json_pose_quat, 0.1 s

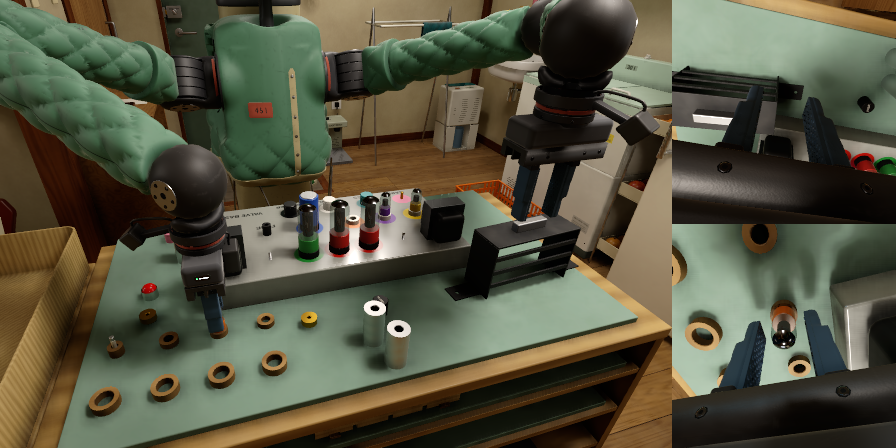R 827 -185 52, 0 0 -100, -100 0 0, 36. L 908 245 209, 0 0 -100, 0 -100 0, 36. Base. Camera 1303 -129 470, -83 22 -51, 25 97 0
{"right": {"position": [0.827, -0.185, 0.052], "rotation": [0.000, -0.707, 0.708, 0.001], "gripper": 0.036}, "left": {"position": [0.908, 0.245, 0.209], "rotation": [0.001, 1.000, -0.001, 0.001], "gripper": 0.036}, "base": [0.000, 0.000, 0.000]}

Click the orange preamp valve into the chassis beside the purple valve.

{"right": {"position": [0.827, -0.184, 0.052], "rotation": [0.003, -0.707, 0.708, -0.002], "gripper": 0.009}, "left": {"position": [0.908, 0.246, 0.210]}}
